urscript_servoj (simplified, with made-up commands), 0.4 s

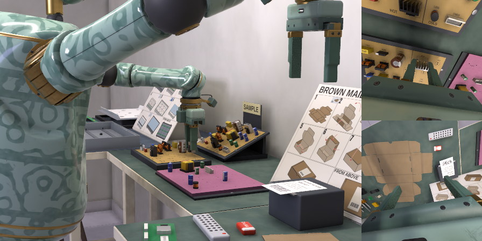R joints 139 58 -109 78 -126 138 147, 508 -425 322, 0 0 -100, 0 100 0, 110. L joints 87 57 -81 93 115 -105 -105, 527 341 53, 0 0 -100, 10 -100 0, 29. Torso joints 264. Base. Camera 26 -1262 374, 28 95 -14, 96 -28 0
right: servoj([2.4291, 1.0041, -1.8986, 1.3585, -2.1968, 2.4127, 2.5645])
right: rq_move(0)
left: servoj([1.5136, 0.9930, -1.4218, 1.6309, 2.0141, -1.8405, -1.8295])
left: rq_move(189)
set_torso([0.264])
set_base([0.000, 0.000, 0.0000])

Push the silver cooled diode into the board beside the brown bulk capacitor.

right: servoj([2.4283, 1.0025, -1.8984, 1.3574, -2.1966, 2.4125, 2.5650])
left: servoj([1.4902, 0.9872, -1.4188, 1.6191, 1.9902, -1.8178, -1.8532])
left: rq_move(255)
set_base([0.000, 0.000, -0.0006])
